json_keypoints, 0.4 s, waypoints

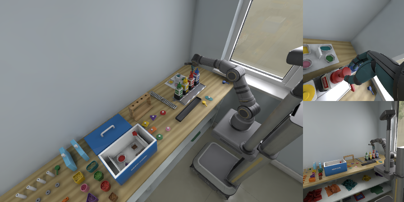R 610 -151 219, 2 0 -100, 47 -88 1, 30, tips 13 17 104, 20 59 106, 5 59 105. Base. Camera 30 867 1059, 52 -44 -74, -70 -71 -6
{"arm": {"points": [607.1, -151.0, 338.8, 598.1, -129.3, 218.6, 621.7, -173.2, 219.2], "thumb": [12.9, 16.8, 104.5], "index": [20.2, 59.1, 105.6], "middle": [4.6, 59.4, 104.8]}, "base": [0.0, 0.0, 0.000]}

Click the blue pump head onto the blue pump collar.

{"arm": {"points": [520.8, -277.1, 296.2, 504.2, -251.8, 176.0, 540.8, -301.8, 176.4], "thumb": [12.8, 12.9, 104.5], "index": [20.3, 65.6, 105.6], "middle": [5.6, 66.2, 105.8]}, "base": [0.0, -0.1, 0.000]}
